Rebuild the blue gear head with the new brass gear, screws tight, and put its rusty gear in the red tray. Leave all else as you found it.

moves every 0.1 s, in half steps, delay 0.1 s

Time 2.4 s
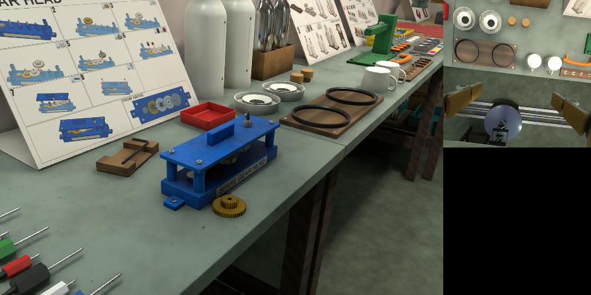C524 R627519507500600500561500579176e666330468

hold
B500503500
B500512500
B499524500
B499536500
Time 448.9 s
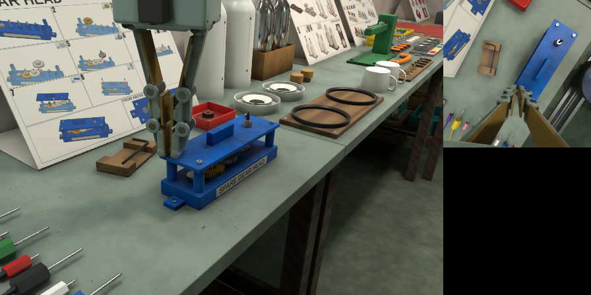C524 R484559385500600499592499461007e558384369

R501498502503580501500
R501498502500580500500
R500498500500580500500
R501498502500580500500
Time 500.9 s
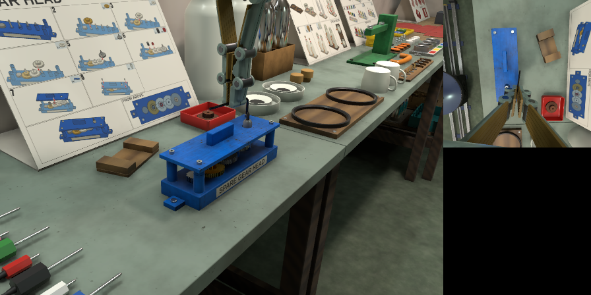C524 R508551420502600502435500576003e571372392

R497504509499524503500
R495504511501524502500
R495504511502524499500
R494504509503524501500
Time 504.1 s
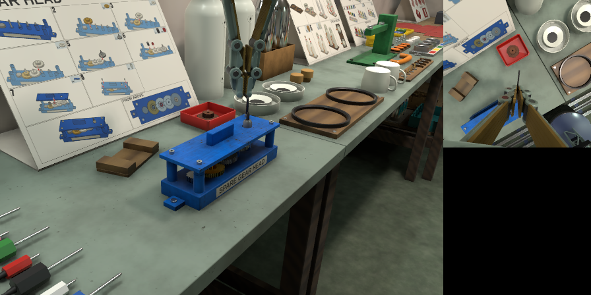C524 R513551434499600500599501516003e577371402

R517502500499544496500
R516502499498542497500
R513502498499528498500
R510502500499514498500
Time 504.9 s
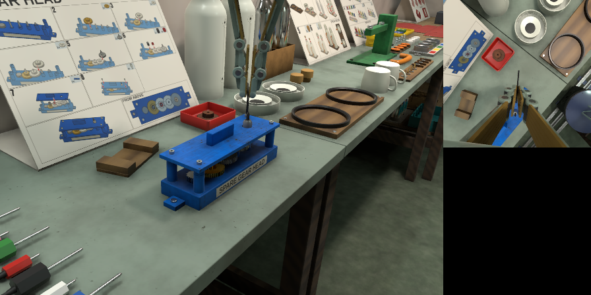C524 R515551435499600500599501488004e577371403

R500502500499480498500
R497500499499480498500
R497498499500484500500
R497496499503488501500
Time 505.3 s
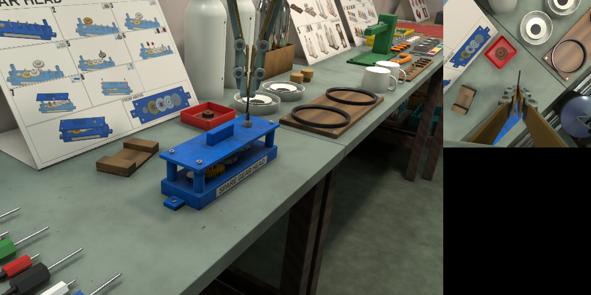C524 R515551435500600499600500501003e577371403

R498496501502492499500
R498494501499494498500
R498494501497494499500
hold
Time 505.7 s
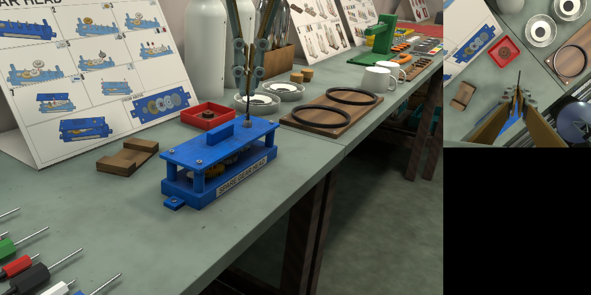C524 R514550435500600500600500507003e577371402

R499500498500500500500
hold
hold
R500482500
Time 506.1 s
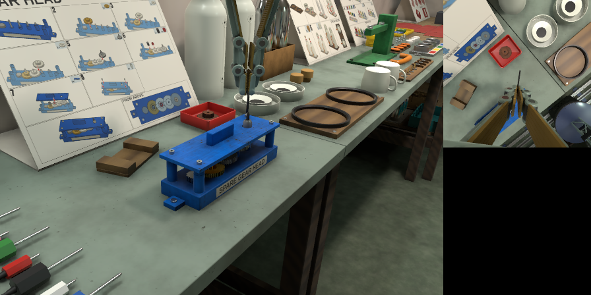C524 R514550435500600500600500508003e577371402

R500466500
R498464497500494500500
R493476493499484498500
R481490484499468498500
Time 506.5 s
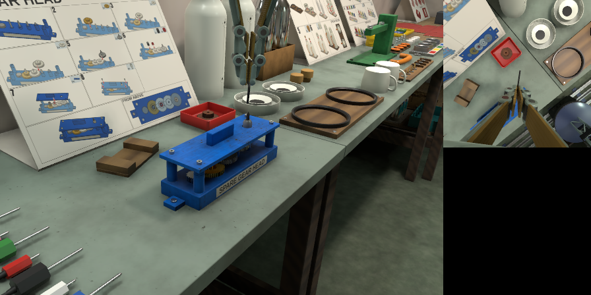C524 R514544434499600500599501511003e579366401

R473498475500452500500
R466502468500440500500
R462500463500432500500
R462498458500428500500
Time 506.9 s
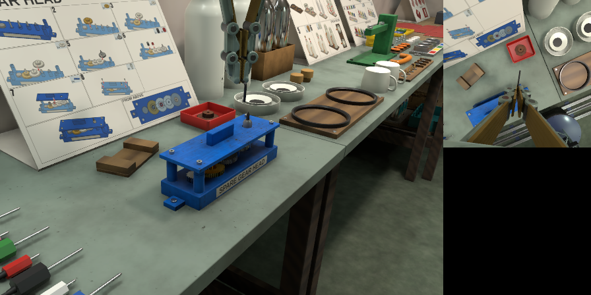C524 R508543429501600500588500547003e575369396

R464500454501428502500
R465500453499428503500
R469500451499428503500
R472500452498430501500
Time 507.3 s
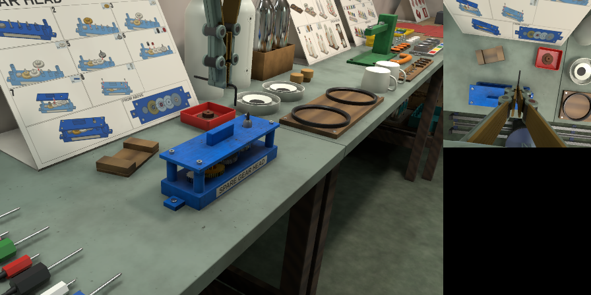C524 R500543419500600500550499587003e571370389

R474500448498430501500
R476500448498428501500
R478500447498428501500
R481500448500428500500
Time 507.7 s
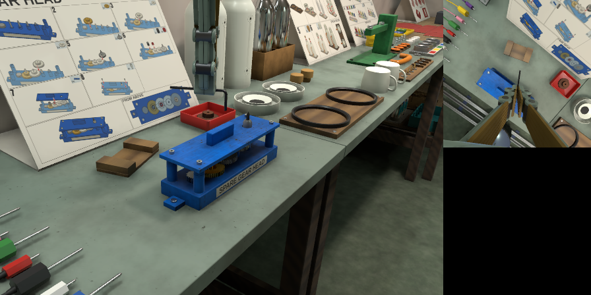C524 R494543408500600500498500600003e568371382

R484500448500428500500
R486500449498426501500
R490500451498426501500
R493500451498426501500
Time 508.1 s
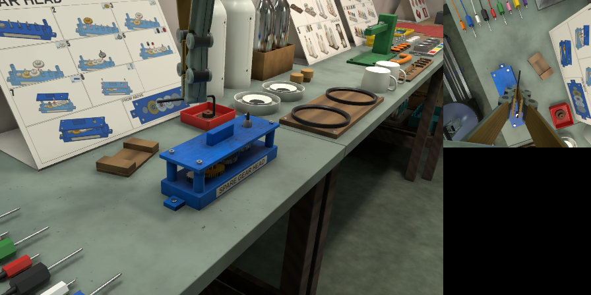C524 R491543396500600500445500584003e566370374

R496500452498426501500
R497500453499426498500
R499500457499426498500
R500500461500424500500
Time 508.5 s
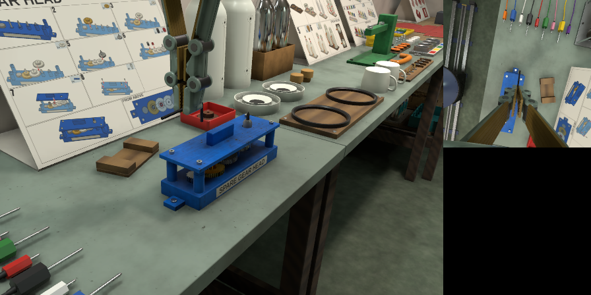C524 R490543386500600500409500541003e565370368

R501500463498424501500
R502500467498430501500
R502500474497438499500
R501500480499452498500
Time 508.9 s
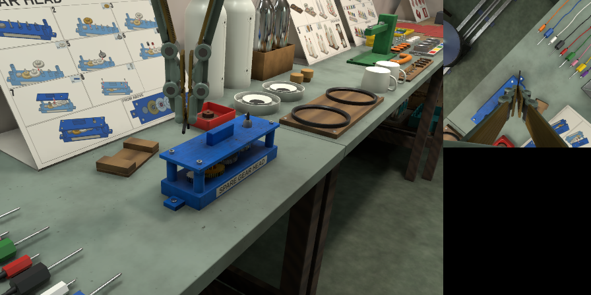C524 R490543379500600500401500488003e565369364

R500504486500468500500
R500514493503482501500
R501524497504494502500
R501530497504498502500
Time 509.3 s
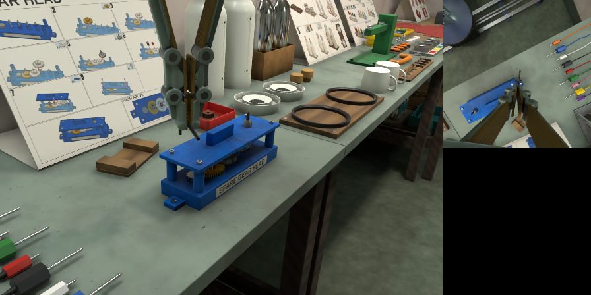C524 R490545376500600501406500467003e564370362

R501524497504500502500
R502514499504500502500
hold
hold
